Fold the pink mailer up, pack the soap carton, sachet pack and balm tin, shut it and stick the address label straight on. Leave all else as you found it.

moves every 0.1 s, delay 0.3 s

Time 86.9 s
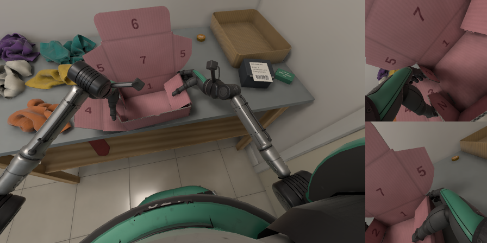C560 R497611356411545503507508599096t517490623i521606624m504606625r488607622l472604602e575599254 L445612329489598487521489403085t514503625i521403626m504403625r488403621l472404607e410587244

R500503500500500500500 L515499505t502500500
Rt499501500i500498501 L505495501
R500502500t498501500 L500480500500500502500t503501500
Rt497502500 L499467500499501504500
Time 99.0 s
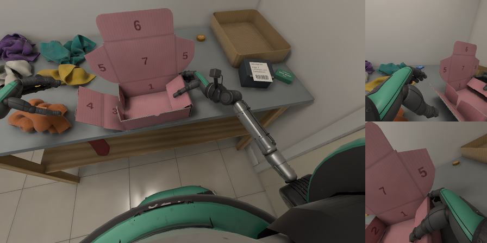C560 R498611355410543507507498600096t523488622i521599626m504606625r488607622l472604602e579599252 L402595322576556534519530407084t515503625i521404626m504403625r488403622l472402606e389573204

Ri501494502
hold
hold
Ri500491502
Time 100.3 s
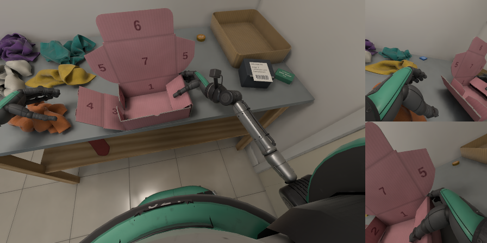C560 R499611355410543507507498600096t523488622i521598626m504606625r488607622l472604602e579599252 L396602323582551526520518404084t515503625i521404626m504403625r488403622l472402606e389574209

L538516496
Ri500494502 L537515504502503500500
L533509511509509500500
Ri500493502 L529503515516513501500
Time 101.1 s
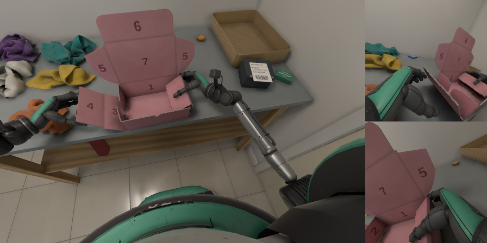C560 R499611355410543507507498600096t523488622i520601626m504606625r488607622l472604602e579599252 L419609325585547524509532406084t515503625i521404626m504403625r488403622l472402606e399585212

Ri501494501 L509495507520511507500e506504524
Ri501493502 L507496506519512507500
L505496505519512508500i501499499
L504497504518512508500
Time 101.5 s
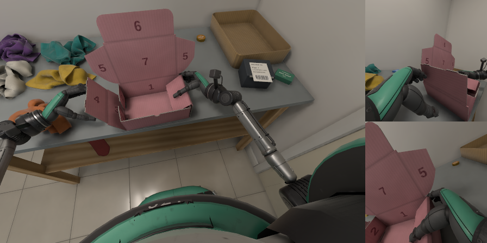C560 R499611355410543507507498600096t523488622i521598626m504606625r488607622l472604602e579599252 L425607328586546523490559420084t515503625i520404626m504403625r488403622l472402606e404590222

Ri500493501 L503498503518513509500
Ri500494501 L503498503518513509500
L503499503518512509500
Ri500494502 L506500502518512509500
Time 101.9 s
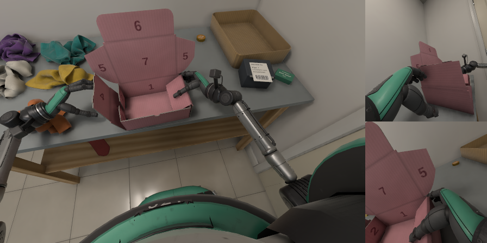C560 R499611355410543507507498600096t523488622i521600626m504606625r488607622l472604602e579599252 L427606330584550521469576443085t515503625i521403625m504403625r488403622l472402606e406588233

L511500501518512509500
L520500501515510507500
Ri501494501 L532501501508505504500
Ri501495501 L541503501e510511491
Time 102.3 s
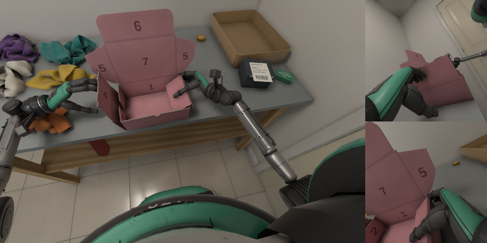C560 R499611355410543507507498600096t523488622i521601626m504606625r488607622l472604602e579599252 L429605330581555521451583473085t515503625i521403625m504403625r488403622l472402606e407586243

Ri501497501 L542505502e511511492
Ri500498500 L535505503e511509497
Ri500500499 L519503503m500498500
Ri500501499
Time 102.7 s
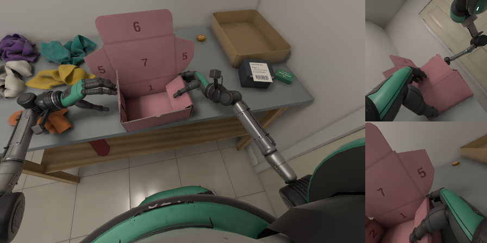C560 R499611355410543508507498600096t522487622i521600626m504606625r488607622l472604602e579599252 L442606331579557521445582485084t515503625i521403625m504405625r488403622l472402606e411589241

Ri500501499 L500501501
Ri500502499
Ri500503499
Ri500503499 Li500502501m500501501l500498499
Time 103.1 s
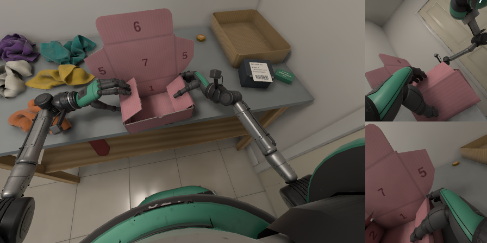C560 R499611355410543507507497600096t521488622i521601626m504606625r488607622l472604602e579599252 L449607331579557521445582485085t515503625i521403625m504402625r488403622l472402606e412590241

Ri500504499 L503502500499498501500t500496500i500507501m500506501r500505500l500502501
Ri500504498 L507502499499496502500i500506500l500502501
Ri500504498 L508502499498496505500t500496500m500505500r500505500
Ri500502499 L506504500497498509500t500496500i500504500m500505500r500505500l500503501
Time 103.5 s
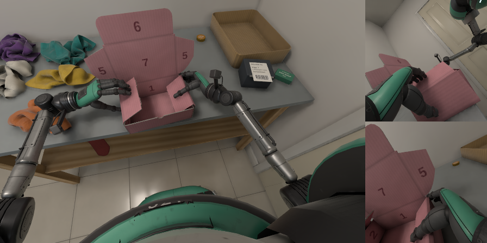C560 R499611355410543507507497600096t521489622i521602625m504606625r488607622l472604602e579599252 L449607331579557522445582485085t515503625i521404625m504402625r488403622l472402605e412591240

Ri500499501 L504505501497499511500t501493501i500504501m500501500r500505500l501506502
Ri500500501 L503505502497500511500
L503505502496500511500t501494500i500505500m500502500r500503500l500505502
L503505502496500511500
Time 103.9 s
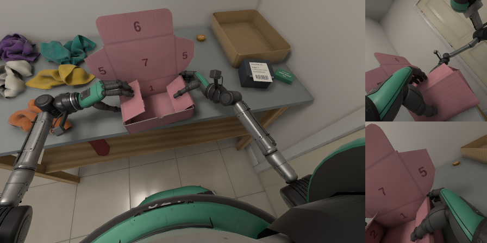C560 R499611355410543507506497600096t521490623i521607623m504606625r488607622l472604602e579598252 L452608331572565523438576480074t515498625i521409625m504408625r488410622l472406607e411591237

L503506502496500511500
L502506502496500511500t500497500i500506500m500503500r500503500l500504500
L502506501496500512500
L502506501496500512500t500497500i500503500
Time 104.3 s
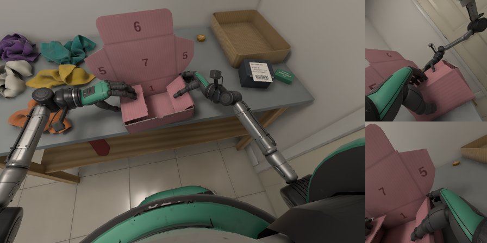C560 R499611355410543507506497600096t520490623i521605625m504606625r488607622l472604602e579598252 L452610331561577520427564476067t515492625i521412625m504409625r488413622l472411609e408589237

L502506502496500511500
L501506502496500511500
L500505501497500510500t500495499i500506500m500504499r500501500l500504500
L499504501498500508500
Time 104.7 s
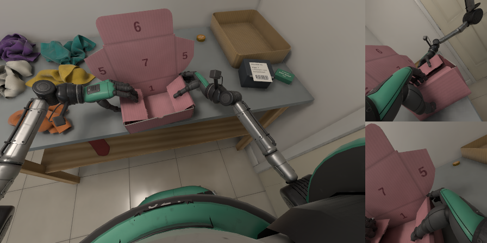C560 R498611355410543507507497600096t520490623i521605625m504606625r488607622l472604602e579598252 L452613331547587515418550472061t515489625i521415625m504412625r488416622l472415609e405586238

Lt500495500i500506500m500504500l500504500
L500501501499500501500t500496500i500507500m500504500r500501500l500504500
Lt500496500m500504500
Lt500496500i500506500m500504500l500503500
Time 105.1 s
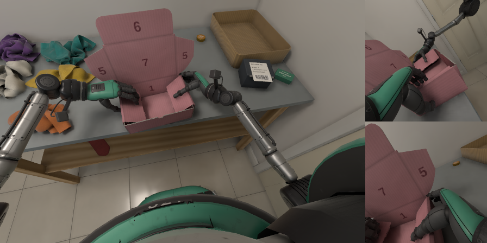C560 R498611355410543507507497600096t520490623i521605625m504606625r488607622l472604602e579599252 L452614331536593512412538471053t515485624i521417625m504415625r488417622l472419609e403585240

R500500501500500500500 L500500501t500495500i500506500m500503500l500502500
Lm500503500r500501500l500502500
Lt500494499l500502500
Rt495502500 Li500505500m500503500l500502500
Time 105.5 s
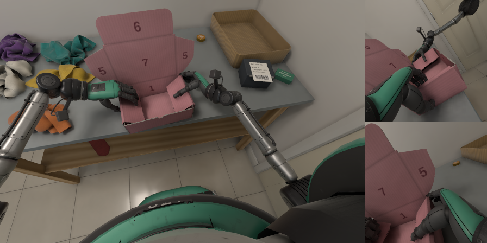C560 R499611355410543507507498600096t520490623i521605625m504606625r488607622l472604602e579599252 L452614331536593511412538471048t515483624i521421625m504419625r488417622l472422609e403585240

Rt495502500 Lt500493499l500502500
R500504501 L501501501500500501500r500501500
R501507500502499501500i500502499 L501501500500500502500
R501509500503499501500 L501502500499501504500
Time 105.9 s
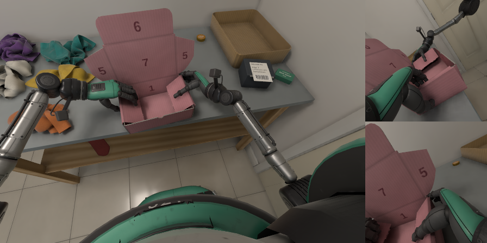C560 R498611355410543507507498600096t518491623i521605625m504606625r488607622l472604602e579599252 L452614331536593511412538471046t515483624i521422626m504422625r488418622l472425609e403585239

R501509500 L500504500498501506500t501492499i500505499m500502500l500501500
Ri500503499 L500504501498500507500
L499504500498500506500
L499503500498500504500t501493499i500506500m500503500r500501500l500502500
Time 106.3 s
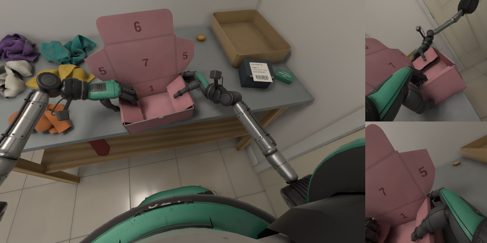C560 R499612355410542508506496600096t521490623i521604625m504606625r488607622l472604602e579598252 L452615331532594510410533471043t515481624i521423626m504423625r488419622l472426609e403584241

Ri500501500 L499503500499500503500t501493499
Ri500499500 L498504500499500503500t501493499i499507499m500504499l500502500
L498504500t501491499i499508499r500502500l500502500
L498504500t501491498i500508498m500504499l501503500
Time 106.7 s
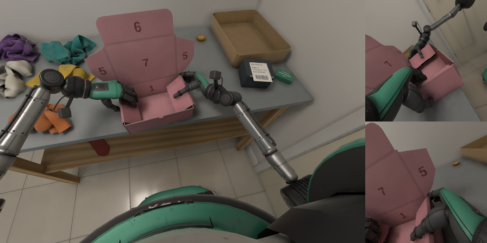C560 R499612355410543507507497600096t522490623i521607624m504606625r488607622l472604602e579598252 L451616331525597508408526470036t515477624i521426625m504425625r488419622l472427609e402583242

L497504499t501491498i500508499
Ri500500501 L497505499500500499500t501490498i500509498m500504500r500502500l500502500
L497504500i500510498m500504500l500502500
L497504500500500499500t501491498i500511498m500505499r500502500
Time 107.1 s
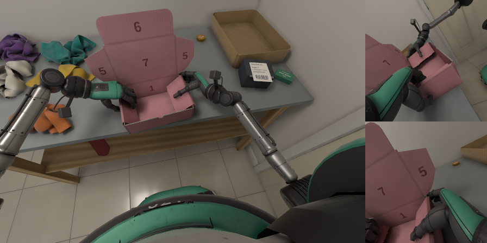C560 R499612355410543507507497600096t522491623i521606624m504606625r488607622l472604602e579598252 L450617331523597508408524470027t515471623i521430625m504428624r488421622l472430609e402583241

L497504500t501491498i500512498m500505499r500503500l500502500
L497504500500500499500t502490497i499513497m500506498l500503500
L498504500t502490498i499514497m500506499r500503499l500502500
Lt502489497i499514496m500506498r500503499l500503500
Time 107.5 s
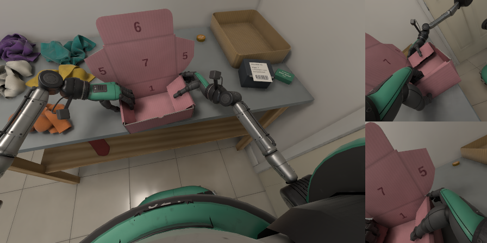C560 R499612355410543507507497600096t522491623i521604625m504606625r488607622l472604602e579599252 L449617330524597508408526470020t515467622i521432625m504431624r488423622l472432609e401583241

Lt502488497i500514496m500506499
Lt502486496i500515495m500507498r500502500
Lt502486495i500516495l501503499
Lt502485495i499517495m501508498r500502500l501504499
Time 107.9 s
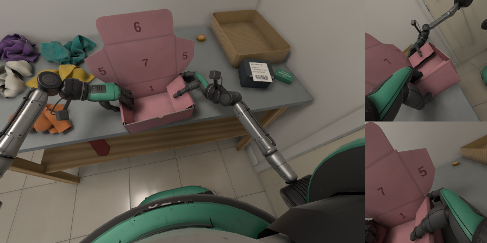C560 R499612355410543508507497600096t522491623i521604625m504606625r488607622l472604602e579599252 L448618330525596509408526470016t515465622i521434625m504433624r488427621l472433610e401583240

Lt502484494r500502500
Lt502483493i499517494m500508497r500502500l500503500
Lt502481493i499518494m500508497r500502500
L501502501499500502500t501488496i499511497m500505498r500501500l500501500
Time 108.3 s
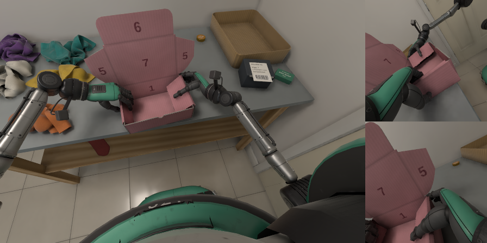C560 R499612355410543507507497600096t522491623i521604625m504606625r488607622l472604602e579599252 L448618330525597509408526470014t515464622i521435625m504435625r488429621l473434609e401583240

L506498502497500508500t500498500i500502500m501501500r500499500l500500499
Ri500502499 L508495503496500512500t501500500i500499500m500499500r500499500
L506493502497500509500t500498499r500501500l500499500
L503494501498500505500r500503500
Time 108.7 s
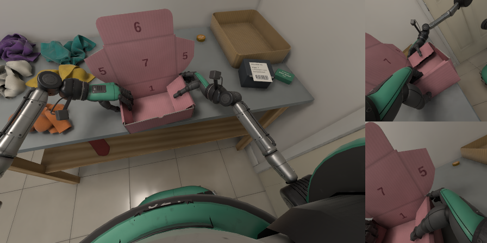C560 R499612355410543507507497600096t522491623i521604625m504606625r488607622l472604602e579599252 L449617330522597508408523470014t515464622i521436625m504435625r488431621l472435609e401582242

Ri501503499 L501497501i500501500m500501500r500504500
L500499501i500502500r500504500
Ri501504499 Lt501493498
Ri500502499 Lt501492498m501502500
